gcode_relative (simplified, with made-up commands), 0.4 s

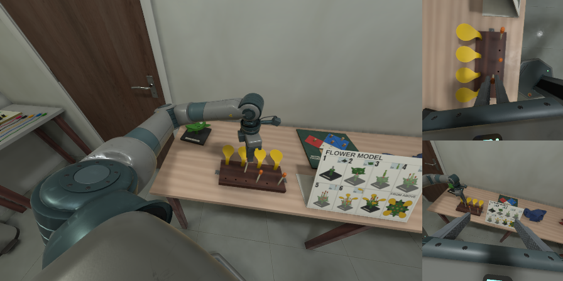R 352 -361 1479, 63 46 -62, 60 -80 2, 128. L 533 170 1023, 12 -12 -99, -74 -68 0, 13. Base. Head 39 44. Camera 117 50 1515, 55 46 -70, 63 -77 0

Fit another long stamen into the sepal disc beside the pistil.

T1 G91 G1 X-0.1 Y0.7 Z0.2
T2 G91 G1 X43.4 Y80.8 Z23.9 A0.0 B0.1 C4.9 S0.0
